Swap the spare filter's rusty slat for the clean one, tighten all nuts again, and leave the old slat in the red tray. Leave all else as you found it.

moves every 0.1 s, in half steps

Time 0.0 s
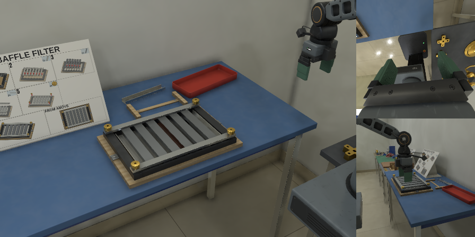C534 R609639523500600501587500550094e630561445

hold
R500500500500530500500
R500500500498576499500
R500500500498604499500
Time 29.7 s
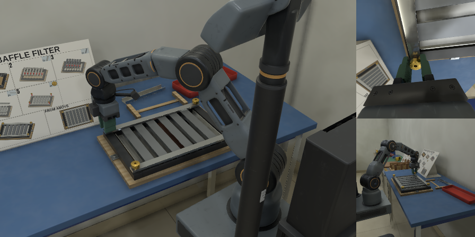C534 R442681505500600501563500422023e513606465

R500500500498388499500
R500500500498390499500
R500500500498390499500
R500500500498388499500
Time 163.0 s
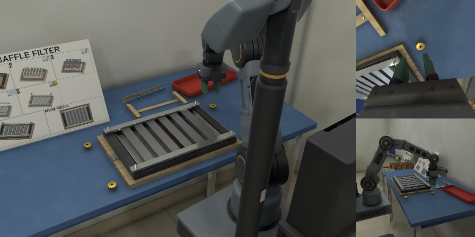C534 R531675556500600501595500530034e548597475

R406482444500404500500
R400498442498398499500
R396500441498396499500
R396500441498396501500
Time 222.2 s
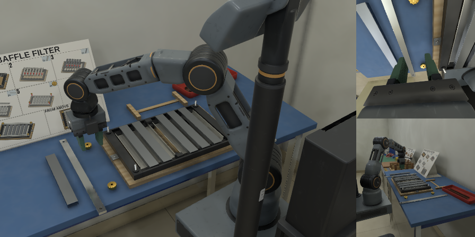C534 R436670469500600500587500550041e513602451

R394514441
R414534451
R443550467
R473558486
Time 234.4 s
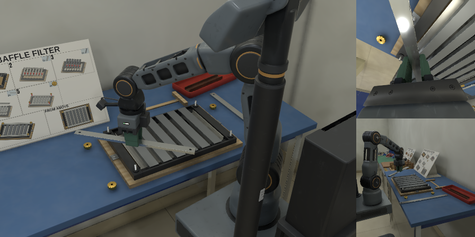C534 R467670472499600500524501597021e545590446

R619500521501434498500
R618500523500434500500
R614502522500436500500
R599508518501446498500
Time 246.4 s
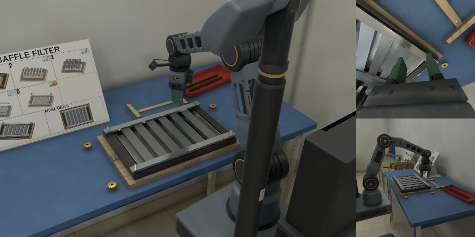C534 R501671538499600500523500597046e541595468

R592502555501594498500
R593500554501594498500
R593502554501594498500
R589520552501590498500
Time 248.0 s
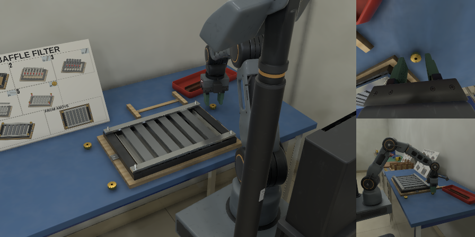C534 R534688557500600500598500519037e548601482

R500534500
R501528498
R501516498
hold
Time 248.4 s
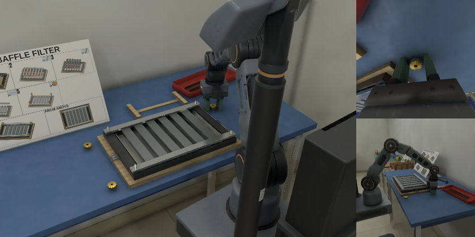C534 R534694557500600500598500519036e548602485

hold
R500500500500500500464
hold
hold
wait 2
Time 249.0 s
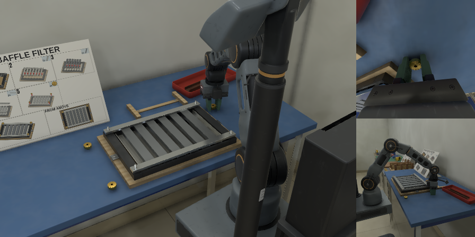C534 R534694557500600500598500519023e548602485

hold
hold
hold
R499480502
R499456502
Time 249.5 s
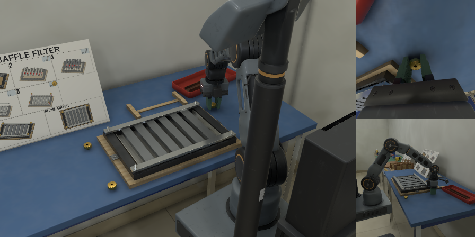C534 R534691558500600500598500519023e548602484

R500428500500498500500
R498412499500490500500
R491424495500458500500
R484450491499424502500
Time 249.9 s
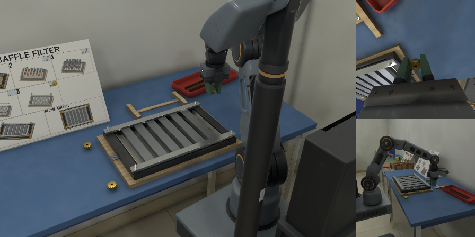C534 R533676557500600501595500532023e548598478

R482476491498406501500
R480494488500400500500
R479500488500398500500
R480500488500398500500
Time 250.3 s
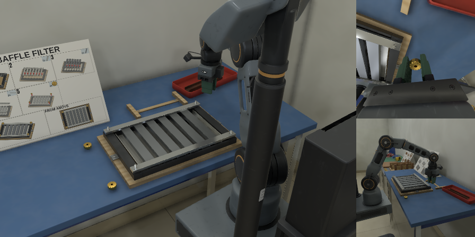C534 R529673554500600500548500588023e547597476

R480500490499398502500
R480500490499398502500
R480500488500398500500
R480500488500398500500
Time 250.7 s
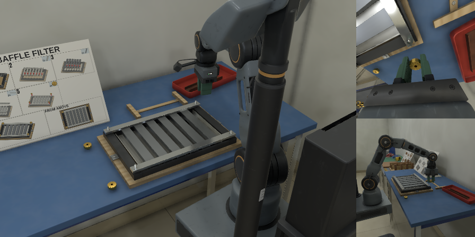C534 R524673552500600500463500593023e546597475

R479500488499398502500
R480500488499400502500
R480498488499400502500
R480498490499400502500
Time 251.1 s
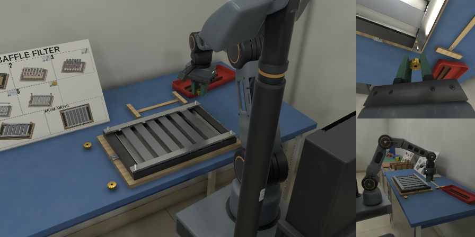C534 R519672549500600500409500542023e545596473

R482500491502408501500
R486502492502422501500
R491514493500450500500
R495526496498474501500
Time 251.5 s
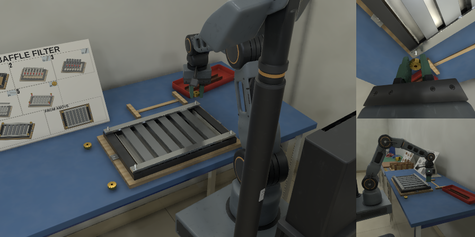C534 R517675548500600500400500494023e544596472

R498524499
R500518500500498500500
R502516501
R500514500
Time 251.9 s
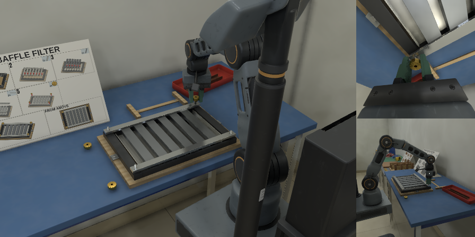C534 R516679548500600500400500491023e544597474

hold
hold
hold
R500506500
R500510500500506500500
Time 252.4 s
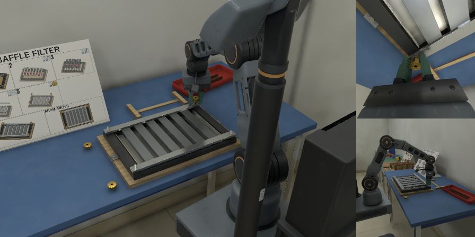C534 R516680548500600500400500491023e543597475

R500508500500546500500
R500504500501590498500
R500504500501608498500
R500504500501612498500
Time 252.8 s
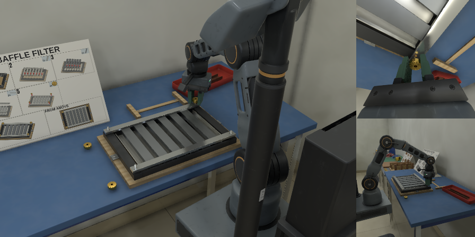C534 R517680548500600500406500535023e544597475

R500504500501614498500
R500504500501612498500
R500504500499612498500
R500504500499614498500
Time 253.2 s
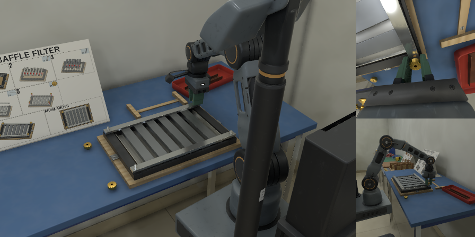C534 R517681547499600500474500596023e544597474

R500504500499614498500
R500504500499612498500
R500504500499612498500
R500504500499612498500
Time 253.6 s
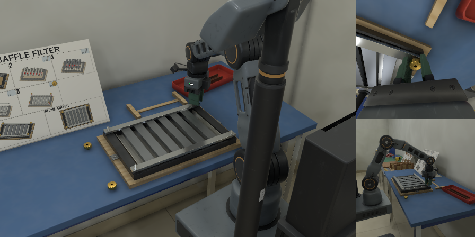C534 R517681547499600500555500584023e544597474

R500504500499612498500
R501504498499614498500
R500504500498614499500
R500502500498612499500
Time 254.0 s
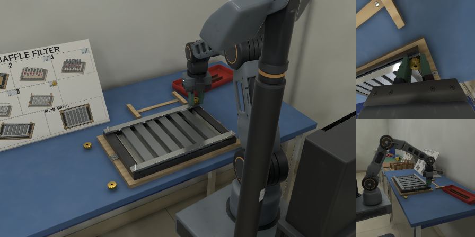C534 R517681547499600500599501514023e544597474

R500504500499612498500
R500504500499612498500
R500502500499612498500
R500502500501612498500
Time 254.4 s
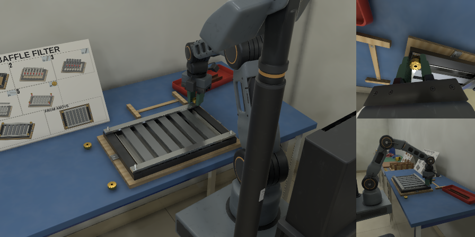C534 R516681547499600500576501435023e544597474

R500502500501612498500
R500502500499612498500
R500502500499612498500
R500502500499612498500
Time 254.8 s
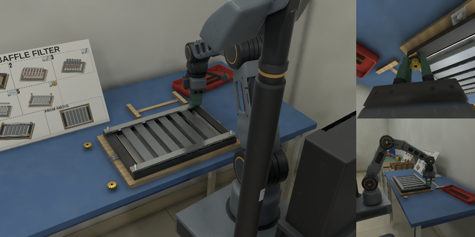C534 R516681547500600500502500400023e544597474

R500502500499612498500
R500502500499604498500
R500502500500564500500
R500502500500522500500
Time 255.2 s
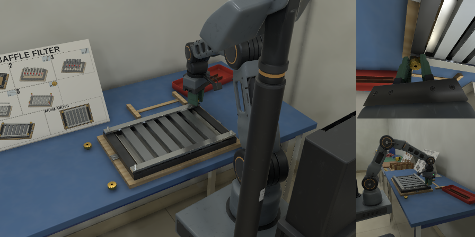C534 R516681548500600500437500422023e544597474

hold
hold
R500502500500500500510
hold
hold
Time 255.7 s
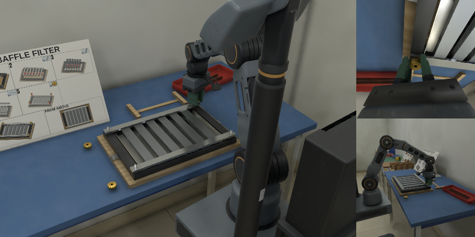C534 R516681547500600500436500424027e543597475

hold
R500500500500492500500
R500500500500452500500
R500500500500410500500
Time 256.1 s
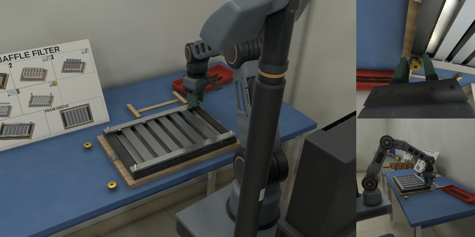C534 R516681547500600500448500414033e543597475

R500500500500392500500
R500498500499390502500
R500498500499388502500
R500500500500388500500
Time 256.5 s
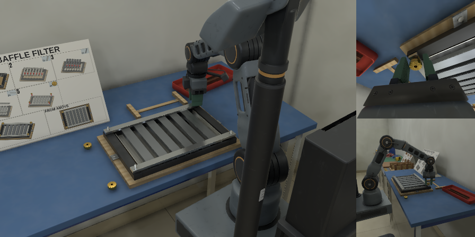C534 R516681547500600500528500404033e543597475

R500500500500388500500
R500500500499388502500
R500500500499388502500
R500500500500390500500
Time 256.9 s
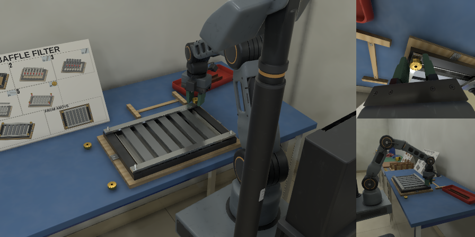C534 R516681547500600500591500458033e544597475

R500500500500390500500
R500498500500388500500
R500498500499388502500
R500500500499388502500
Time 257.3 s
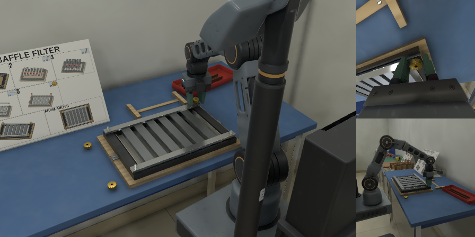C534 R516681547500600500592500540033e544597474

R502500501500388500500
R502500501500388500500
R500500500500390500500
R500500500500390500500
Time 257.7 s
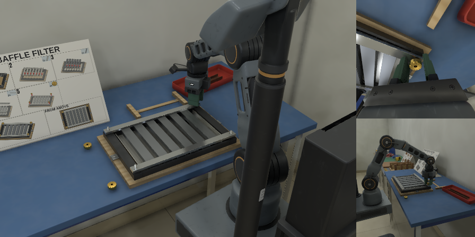C534 R517681547500600500541500591033e544597474

R500500500499388502500
R500498500499388502500
R500500500500388500500
R500500500500388500500
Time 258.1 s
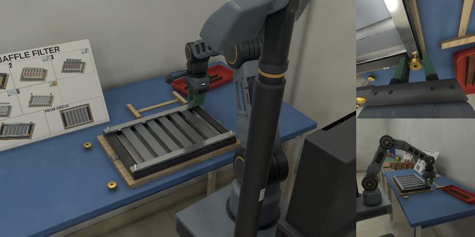C534 R517681547500600500449500586033e544597475

R500500500499390502500
R500498500499390502500
R500498500500388500500
R500500500500396500467
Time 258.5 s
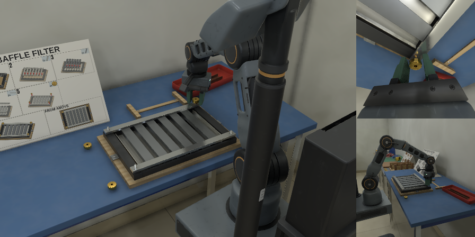C534 R517680547500600500402500519033e543597475

R500500500499436502500
R500500500499478502500
hold
hold
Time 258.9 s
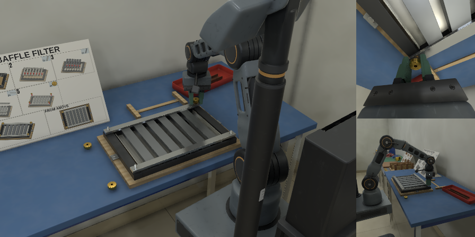C534 R517680547500600500400500491023e544597475

hold
R500500500500508500500
R500500500501546498500
R500500500501588498500
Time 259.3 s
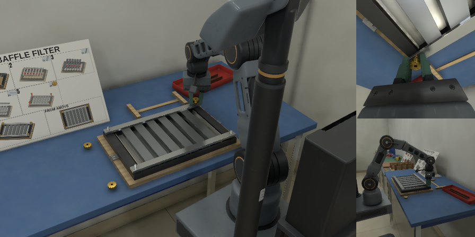C534 R517680547500600500400500506023e544597475

R500500500501608498500
R500500500501612498500
R500500500501612498500
R500500500501612498500
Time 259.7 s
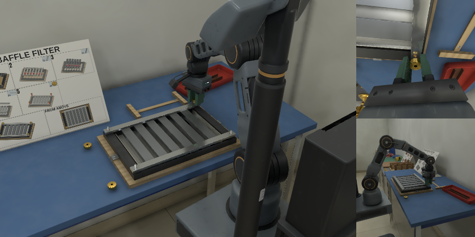C534 R517681547499600500437499578023e544597474

R500500500499612498500
R500500500499610498500
R500500500499610498500
R500500500499612498500
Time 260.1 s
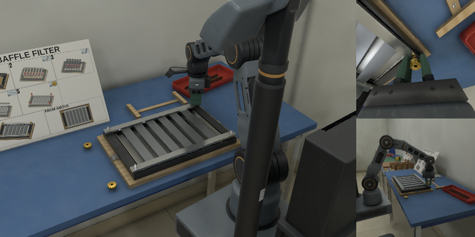C534 R517681547499600501505500600023e544597474

R500500500499612498500
R500500500499612498500
R500500500498612499500
R500500500498612499500
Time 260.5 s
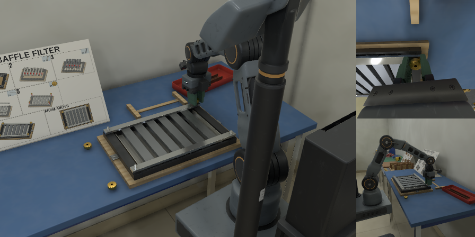C534 R517681547500600500585500553023e544597474

R500500500499612498500
R500500500501612498500
R500500500500612500500
R500500500501612498500
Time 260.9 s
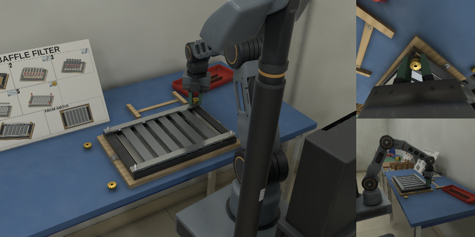C534 R517681547499600500596501472023e544597474

R500500500501612498500
R500500500501610498500
R500500500499610498500
R500500500499612498500
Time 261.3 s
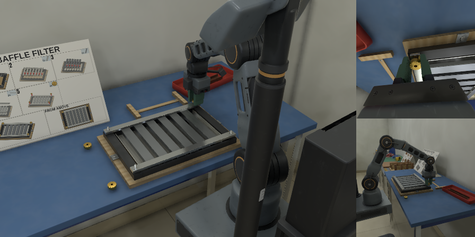C534 R517681547500600500543500410023e544597474

R500500500501612498500
R500500500501612498500
R500500500498612499500
R500500500499604498500
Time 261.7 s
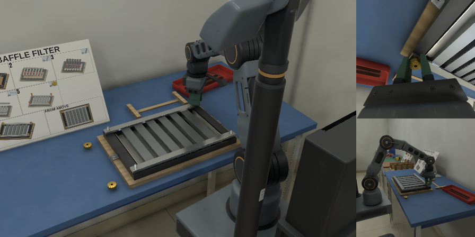C534 R517681547499600500460500408023e544597474

R500500500499564498500
R500500500500522500500
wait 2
R500500500500500500510
hold
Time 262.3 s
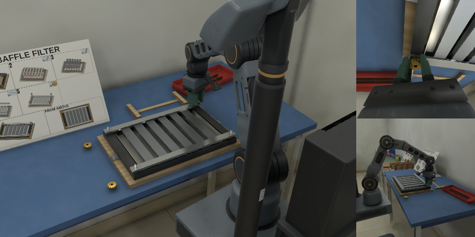C534 R517681547500600500436500423023e544597474

hold
hold
hold
hold
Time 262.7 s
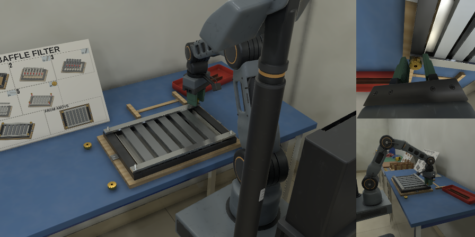C534 R517681547500600500436500423033e544597474

R500500500500492500500
R500500500500452500500
R500500500500412500500
R500500500499394502500
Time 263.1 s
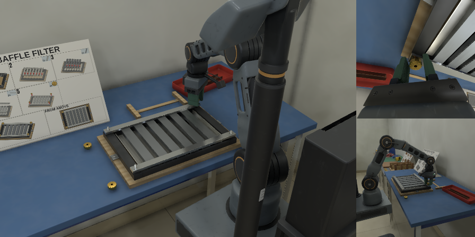C534 R517681547500600500466500406033e543597474

R500500500499388502500
R500500500500388500500
R500500500500388500500
R500500500499388502500
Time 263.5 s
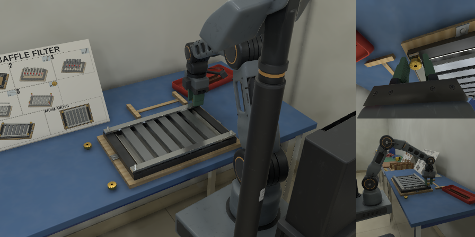C534 R516681547500600500548500412033e543597474

R502500501499388502500
R500500500500390500500
R500500500500390500500
R500500500500388500500
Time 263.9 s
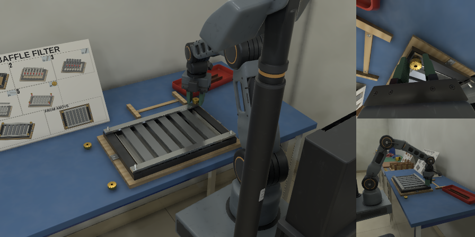C534 R517681547500600500597500477033e543597474

R500500500499388502500
R500498500499388502500
R500500500500388500500
R500500500500390500500
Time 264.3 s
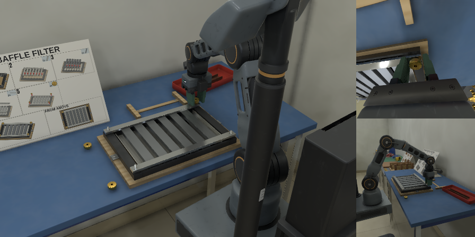C534 R517681547500600500587500549033e544597474

R500500500500390500500
R500500500499388502500
R500500500499388502500
R500500500500388500500
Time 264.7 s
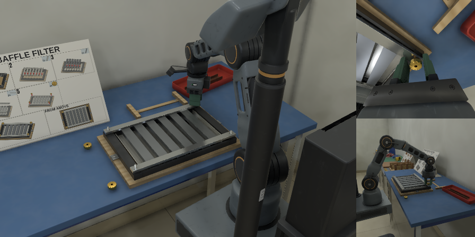C534 R517681547500600500511500599033e544597475

R500500500500388500500
R500500500499390502500
R500500500499390502500
R500500500500388500500
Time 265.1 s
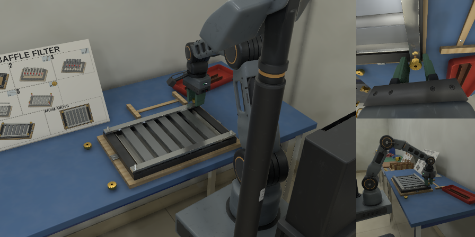C534 R517681547500600500433500574033e544597475

R500500500500388500500
R500500500499388502500
R500498500499396502467
R500498500502436501500
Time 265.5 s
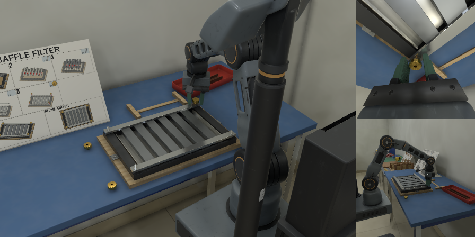C534 R517681547500600500400500501033e543597475

R500500500502478501500
hold
hold
hold
